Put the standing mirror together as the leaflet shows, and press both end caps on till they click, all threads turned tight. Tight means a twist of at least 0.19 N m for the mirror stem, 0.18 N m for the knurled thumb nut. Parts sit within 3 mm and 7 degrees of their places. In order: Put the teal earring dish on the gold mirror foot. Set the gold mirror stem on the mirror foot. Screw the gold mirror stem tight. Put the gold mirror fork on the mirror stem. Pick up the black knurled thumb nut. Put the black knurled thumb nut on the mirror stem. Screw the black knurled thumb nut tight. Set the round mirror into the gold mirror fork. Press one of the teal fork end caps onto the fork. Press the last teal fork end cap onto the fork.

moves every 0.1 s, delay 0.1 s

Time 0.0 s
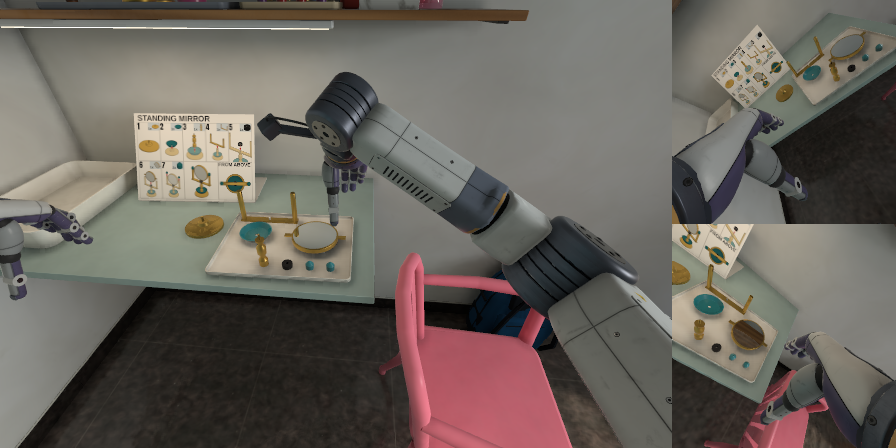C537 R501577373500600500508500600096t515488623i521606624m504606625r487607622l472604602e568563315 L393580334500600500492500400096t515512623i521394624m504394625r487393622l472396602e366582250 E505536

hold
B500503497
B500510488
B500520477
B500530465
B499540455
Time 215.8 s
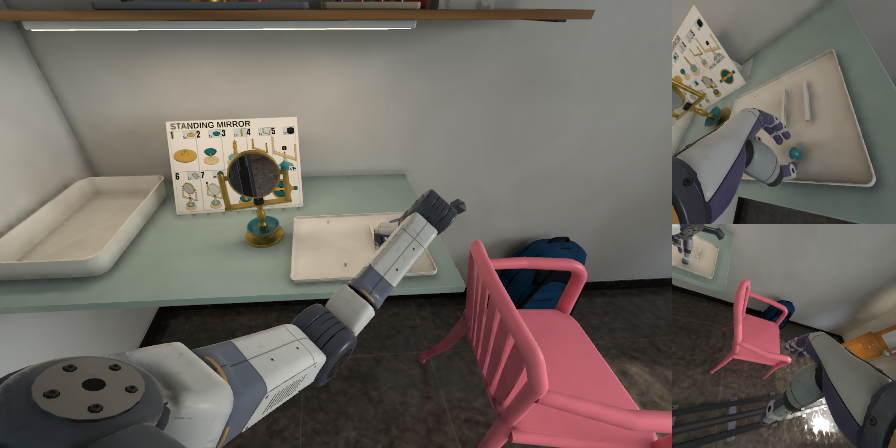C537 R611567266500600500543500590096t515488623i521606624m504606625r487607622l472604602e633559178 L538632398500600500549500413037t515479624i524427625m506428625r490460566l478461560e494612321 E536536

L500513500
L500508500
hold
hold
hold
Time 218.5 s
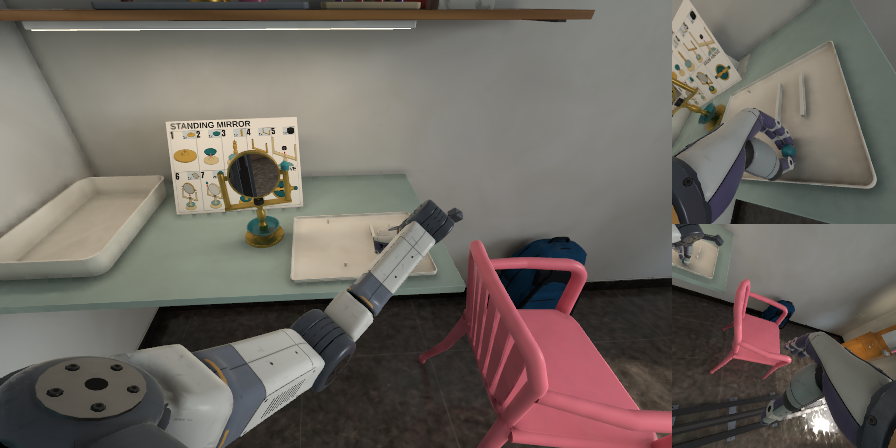C537 R611567266500600500543500590096t515488623i521606624m504606625r487607622l472604602e633559178 L538638398500600500549500413015t515468624i524439625m506438625r491460559l479460553e494614320 E536536

L496473501r500499499l500499498e498492509
L491466502t501485495r500499499
L485454505500501500500
L481444505t501484495r500499499
L478436506500501500500m500509496r500498499
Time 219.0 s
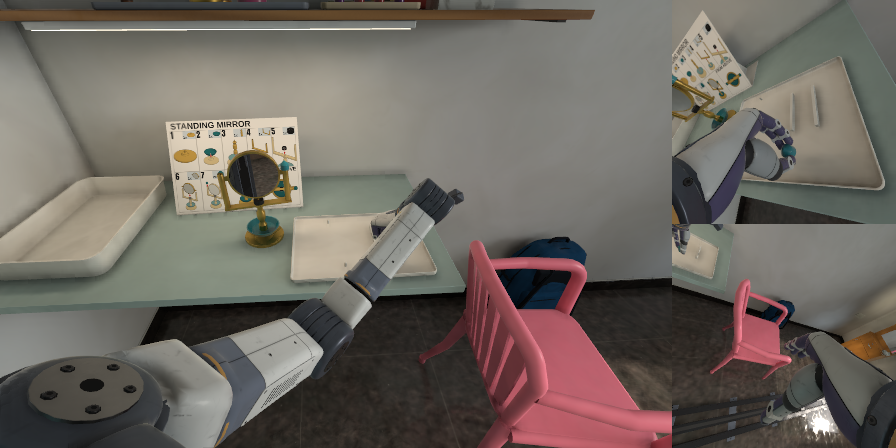C537 R611567266500600500543500590096t515488623i521606624m504606625r487607622l472604602e633559178 L535624399500600500548500412014t515468624i524439625m506439625r490459557l478458551e493610324 E536536

L478437505i498508497
L478436506500502500500e508473515
L478435506e524471506
L479437505499502500500e533468500
L477438505e530463501
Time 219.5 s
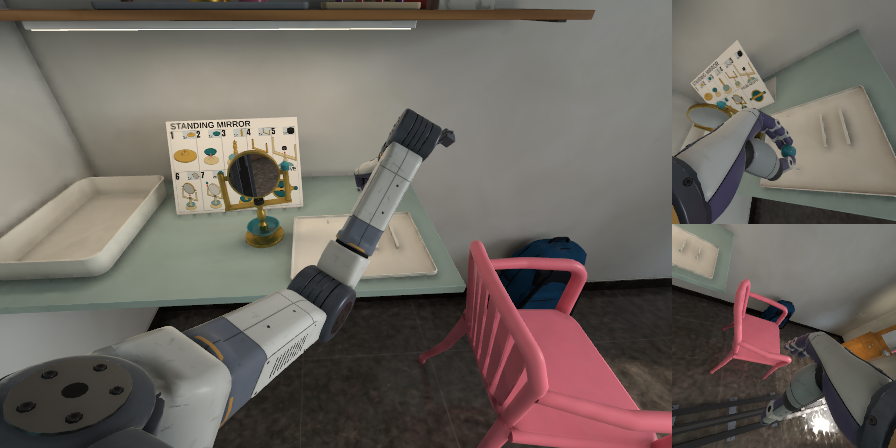C537 R611567266500600500543500590096t515488623i521606624m504606625r487607622l472604602e633559178 L524592402501600500546500411014t515468624i523440625m507439625r490457556l478458550e496598331 E536536

L471448507500502501500e517467505
L463459509500502501500e503473510
L451477513500503501500e486488514
L441490515501504501500
L435498516501504501500
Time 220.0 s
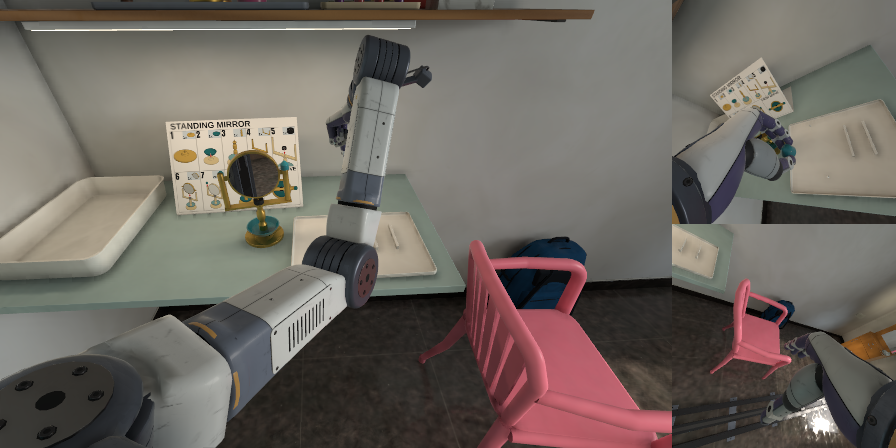C536 R611567266500600500543500590096t515488623i521606624m504606625r487607622l472604602e633559178 L508568405501600499543499410014t515468624i523440625m507439625r490457556l478458550e502584335 E536536

L435500516500504500500
L434500516500504500500e469500514
L434500516500504500500e482493510
L435500516501504500500e494486507
L435500516500504500500e488484509
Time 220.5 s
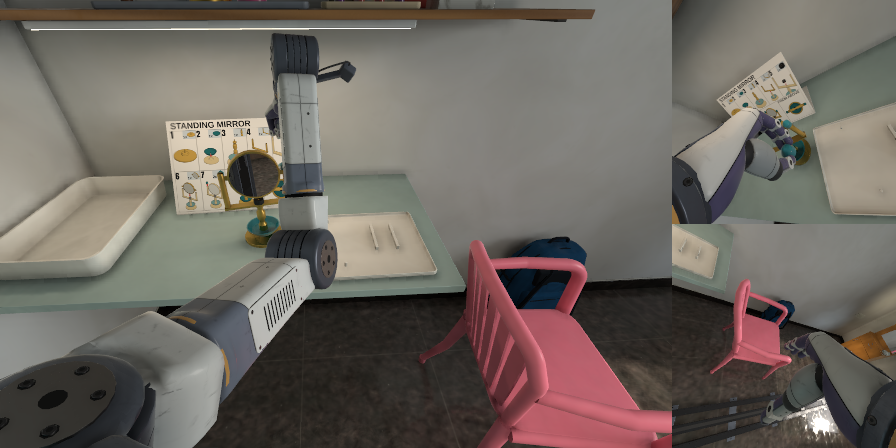C537 R611567266500600500543500590096t515488623i521606624m504606625r487607622l472604602e633559178 L475567413501600499536499407014t515468624i523440625m507439625r490457556l478458550e487584342 E536536

L435501516500504501500e474487512
L434500516501504501500
L433500517501504501500
L436502516501504500500
L449514512500503500500
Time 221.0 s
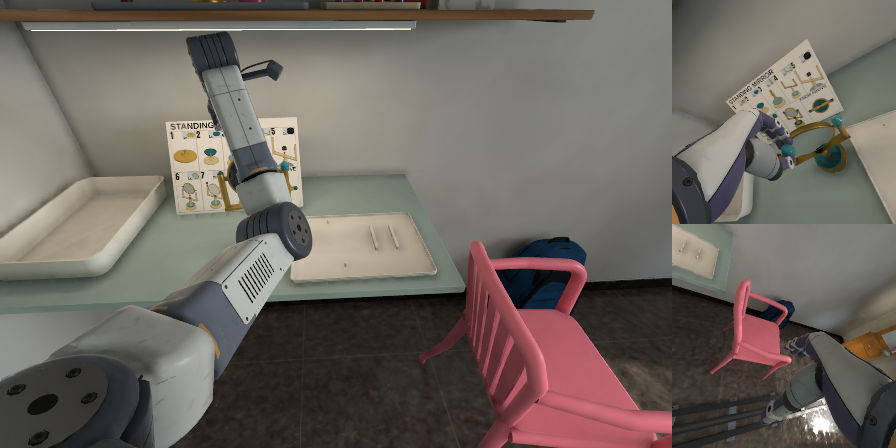C537 R611567266500600500543500590096t515488623i521606624m504606625r487607622l472604602e633559178 L442568421500600500529500404014t515468624i523440625m507439625r490457556l478458550e474577348 E536536

L465527508501502500500
L482534505
L494532502
L500520500
L501508499
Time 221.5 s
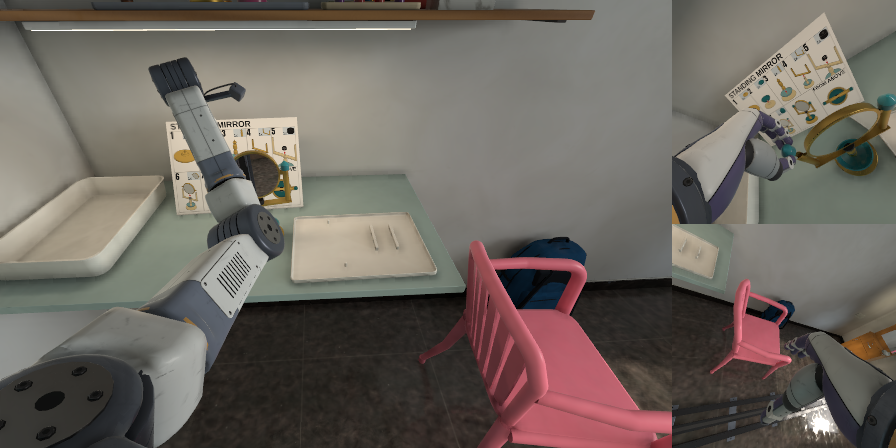C537 R611567266500600500543500590096t515488623i521606624m504606625r487607622l472604602e633559178 L425580425501600500526500403014t515468624i523440625m507439625r490457556l478458550e464581348 E536536

Li499507498
hold
hold
L501504500
L502508500
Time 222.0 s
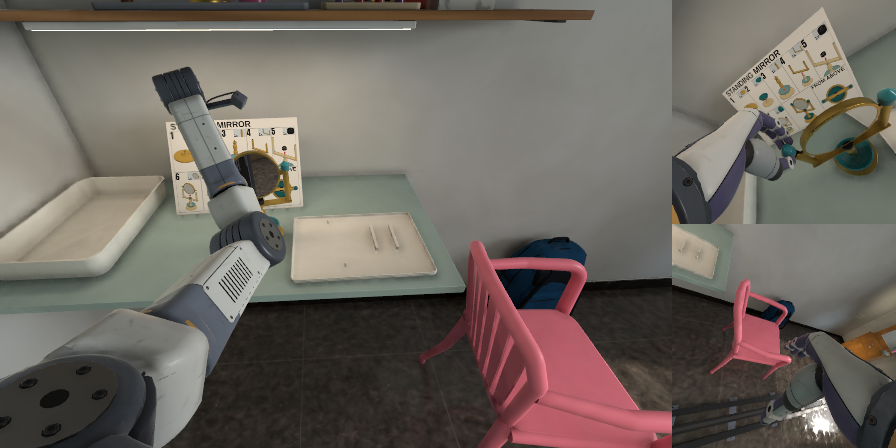C537 R611567266500600500543500590096t515488623i521606624m504606625r487607622l472604602e633559178 L425582425500600500526500403014t515468624i524439625m507439625r490457556l478458550e465583347 E536536

L501510500
L500508500
L500507500
L501506500
L500506500
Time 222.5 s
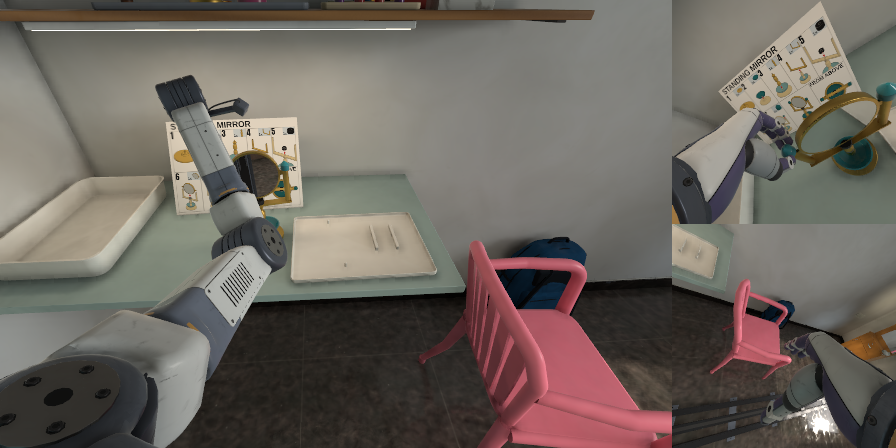C537 R611567266500600500543500590096t515488623i521606624m504606625r487607622l472604602e633559178 L426585424500600500526500403014t515468624i524440625m507439625r490457556l478458550e465586346 E536536

L500507501499500500500
L500508501
L500510501
hold
hold
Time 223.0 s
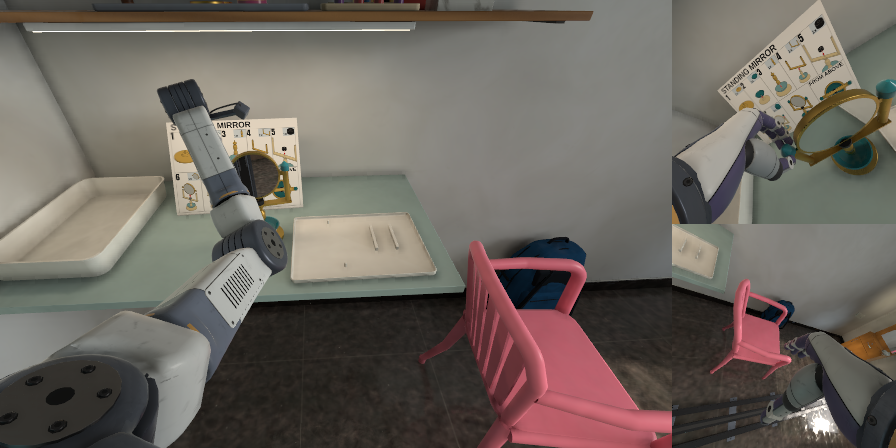C536 R611567266500600500543500590096t515488623i521606624m504606625r487607622l472604602e633559179 L426586425500600501526501404014t515468624i524440625m507439625r490457556l478458550e465587346 E536536

hold
L500505501
L500501501
L500499501
L500498501
L500497501
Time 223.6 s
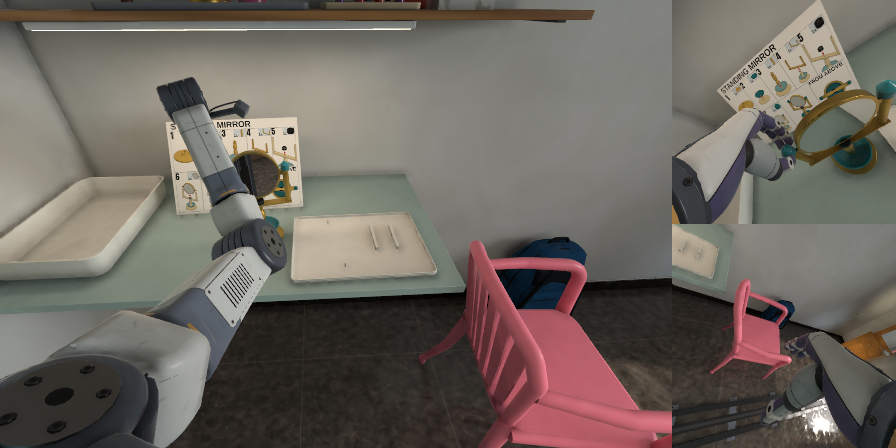C537 R611567266500600500543500590096t515488623i521606624m504606625r487607622l472604602e633559178 L426586424500600500526499403014t515469624i524440625m507439625r490457556l478458550e465586346 E536536

hold
L500498500
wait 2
Lt500491498i499503499m500505498
Lt500501500i500501500m500501500
Lt500502500i500498500m500498500
Lt500504500i500496500m500496500
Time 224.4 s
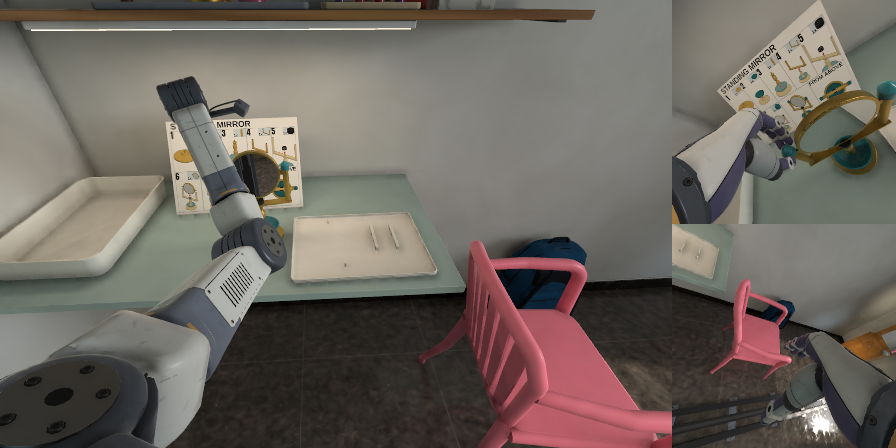C537 R611567266500600500543500590096t515488623i521606624m504606625r487607622l472604602e633559178 L426586424500600500526500403016t515470625i524439625m507438625r490457556l478458550e465586346 E536536

Lt500509500i500489500m500490500r500501502l500501501
Lt500520499i500480500m500479499r500504504l501502505
Lt500517500i500482500m500482500r500501505l500501504
Lr500501503l501502504
Lr500499504l500501504
